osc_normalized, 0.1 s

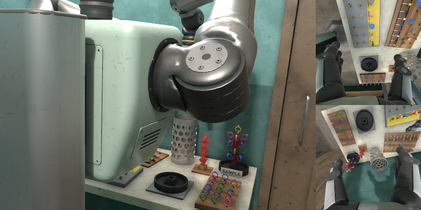R 559 31 333, 0 0 -100, 0 100 0, 126, tips 0 -75 145, 23 74 147, 0 74 147, -23 74 147. L 432 203 194, 0 0 -100, 100 -1 0, 126, tips 0 76 145, 23 -74 147, 0 -74 147, -23 -74 147. Base. Camera -397 -408 500, 84 49 -22, 51 -86 5

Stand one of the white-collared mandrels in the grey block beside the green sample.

[0.001, 0.004, 0.000, 0.000, 0.000, 0.000, -1.00, 0.000, 0.000, 0.000, 0.000, 0.000, 0.000, 0.000, 0.000, 0.000, 0.000, 0.000, 0.000, 0.001, 0.004, -0.001, 0.000, 0.000, 0.000, -1.00, 0.000, 0.000, 0.000, 0.000, 0.000, 0.000, 0.000, 0.000, 0.000, 0.000, 0.000, 0.000, 0.053, 0.163, 0.031]
